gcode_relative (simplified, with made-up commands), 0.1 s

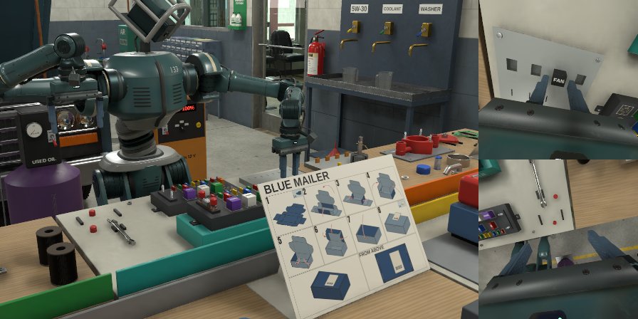R 336 -338 1125, 1 0 -100, -2 -100 0, 110. L 476 280 913, 1 0 -100, -1 -100 0, 38. Base. Camera 1672 -718 1431, -79 53 -29, 56 83 0

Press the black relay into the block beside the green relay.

G4 P0
